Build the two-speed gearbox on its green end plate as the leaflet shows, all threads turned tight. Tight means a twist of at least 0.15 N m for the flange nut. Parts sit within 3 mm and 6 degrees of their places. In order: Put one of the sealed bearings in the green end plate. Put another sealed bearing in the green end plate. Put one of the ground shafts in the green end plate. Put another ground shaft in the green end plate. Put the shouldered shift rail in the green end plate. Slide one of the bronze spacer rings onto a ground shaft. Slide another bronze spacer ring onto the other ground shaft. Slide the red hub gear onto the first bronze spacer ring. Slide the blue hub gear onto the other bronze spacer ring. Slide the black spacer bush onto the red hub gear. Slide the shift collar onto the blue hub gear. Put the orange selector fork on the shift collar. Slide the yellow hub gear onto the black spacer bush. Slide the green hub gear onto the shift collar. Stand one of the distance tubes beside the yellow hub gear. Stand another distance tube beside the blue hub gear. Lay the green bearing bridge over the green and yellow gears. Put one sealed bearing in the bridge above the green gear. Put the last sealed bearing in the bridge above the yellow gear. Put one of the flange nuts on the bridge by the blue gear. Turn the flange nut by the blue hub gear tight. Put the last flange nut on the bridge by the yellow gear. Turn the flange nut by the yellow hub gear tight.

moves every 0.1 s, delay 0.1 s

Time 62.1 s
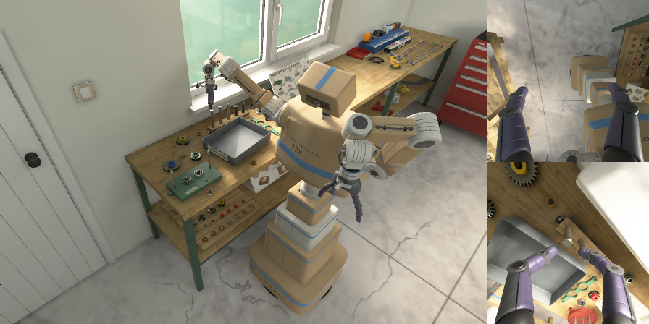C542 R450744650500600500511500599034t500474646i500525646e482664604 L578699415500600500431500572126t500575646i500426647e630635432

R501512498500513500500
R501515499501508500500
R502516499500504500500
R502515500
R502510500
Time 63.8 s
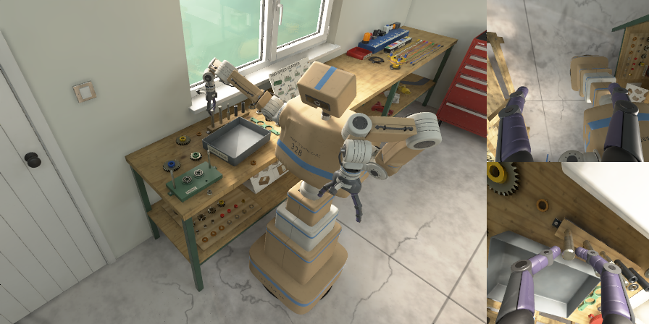C542 R451755650501600500530500595022t500481646i500519646e478669603 L578699415500600500431500572126t500575646i500426647e630635432

Rt500502499i500497499
Rt500507497i500490496
Rt500511495i500483493
Rt500512495i500482492
Rt500512495i500482493
hold
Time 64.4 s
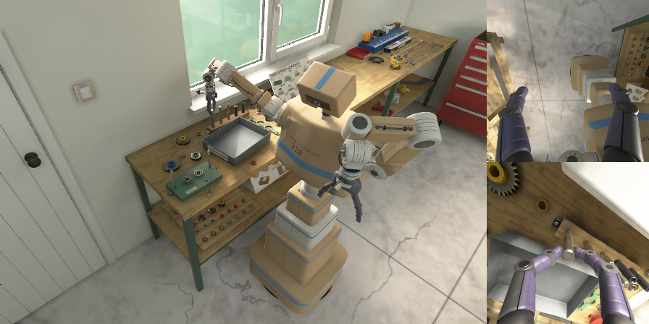C542 R451755650501600500530500595014t500485645i500516646e478669603 L578699415500600500431500572126t500575646i500426647e630635432

Rt500512495
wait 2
R502490500
R502481500
R502470499
R501462498
R501465494
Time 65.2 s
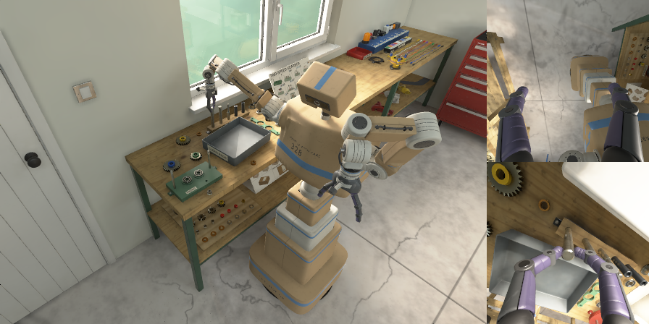C542 R451749650500600500530500595014t500485645i500515646e480666603 L578699415500600500431500572126t500575646i500426647e630635432

R500475488500501500500e505484490
R496485477500502500500e498486479
R494491467500502500500e492489469
R493495457500503500500e490490461
R492495450500503500500e492490457
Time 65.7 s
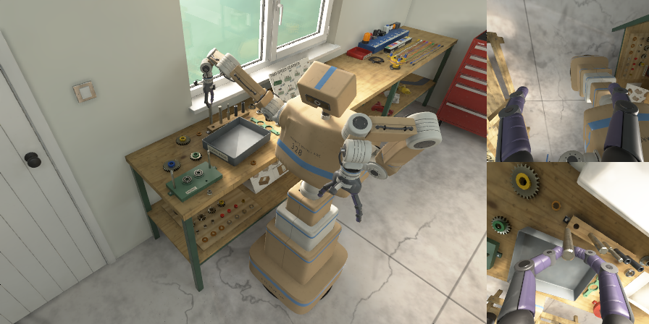C542 R449738640500600500532500595014t500485645i500516646e481657594 L578699415500600500431500572126t500575646i500426647e630635432

R492495449499503500500e496492458
R491495449499503500500e498493460
R491495450499503500500e501494462
R491496450500503500500e503495464
R491498450500503500500e505496466
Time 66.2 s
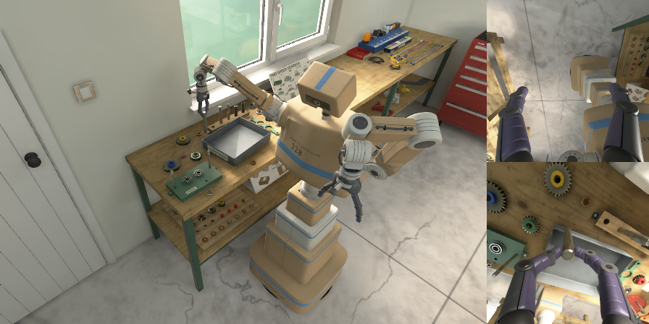C542 R443737612500600500538499593014t500485645i500516646e478653570 L578699415500600500431500572126t500575646i500426647e630635432

R491499449499503500500
R492499450499503501500
R492500449499504501500
R491500449500504500500
R491501449500503500500
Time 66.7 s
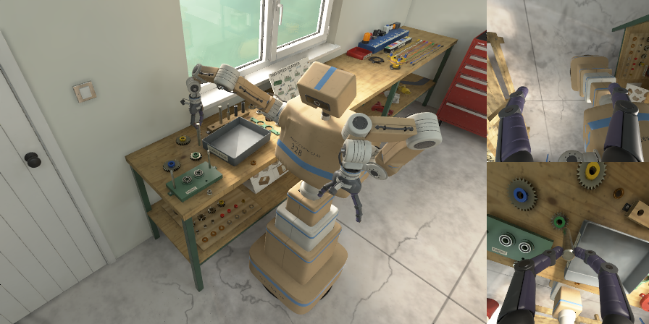C542 R437737584500600500543500590014t500485645i500516646e482652552 L578699415500600500431500572126t500575646i500426647e631635432

R491501450499503501500
R491500450499503501500
R491500450499503500500
R491501450499503500500
R491501449500503501500
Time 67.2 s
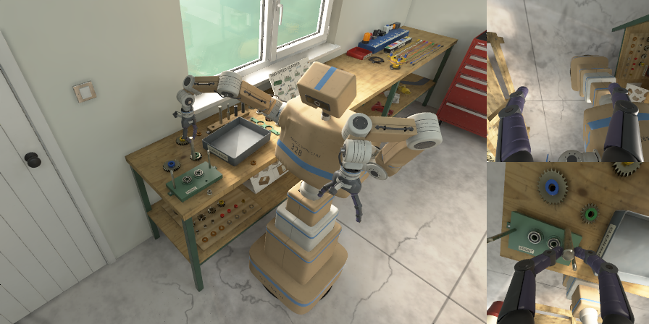C542 R431739556500600501549499587014t500485645i500516646e485654541 L578699415500600500431500572126t500575646i500426647e631635432

R492500452500503501500
R494499460499502501500
R495499469499502500500
R497499479
R498498487499501501500
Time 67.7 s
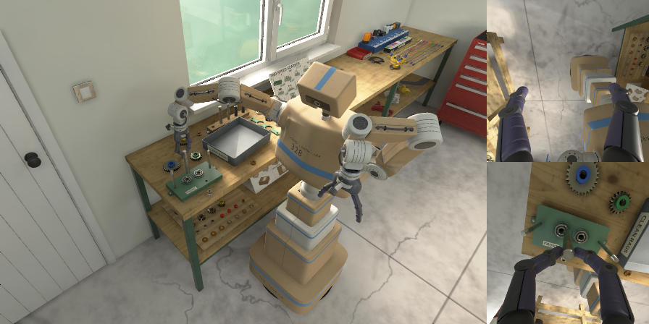C542 R427741533500600501553499585014t500485645i500516646e484657537 L578699415500600500431500572126t500575646i500426647e631635432

R500498493
R501498496
hold
hold
hold
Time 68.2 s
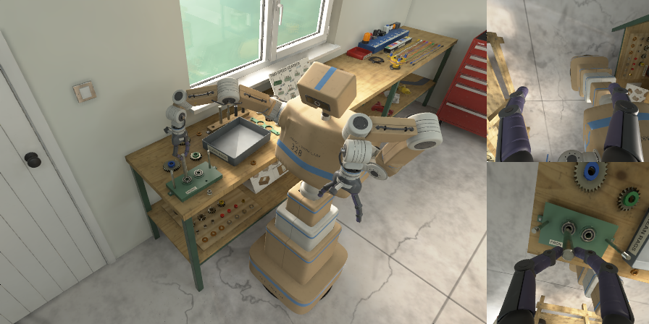C542 R426741528500600500554500584014t500485645i500516646e483658537 L578699415500600500431500572126t500575646i500426647e631635432

hold
hold
hold
hold
hold
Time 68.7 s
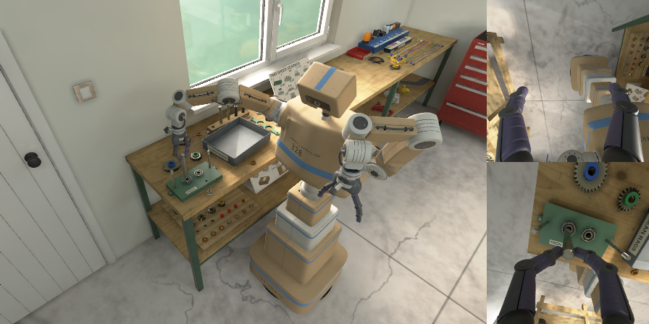C542 R426741528500600500554500584014t500485645i500516646e483658537 L578699415500600500431500572126t500575646i500426647e631635432

hold
R503504502501500500500
R503510503
R503512502501500499500i500482492
R502510500
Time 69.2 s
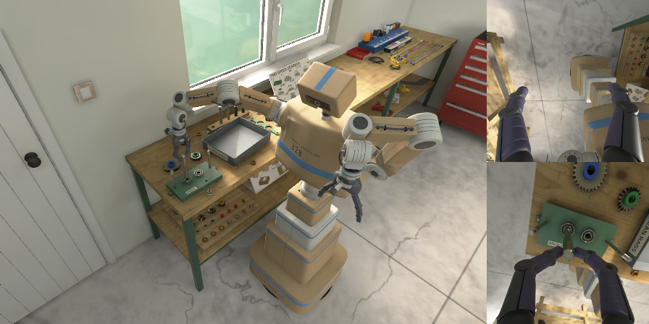C542 R426744529500600501554499584014t500485645i500516646e483660535 L578699415500600500431500572126t500575646i500426647e631635432

R502507500
R502505501
hold
hold
hold
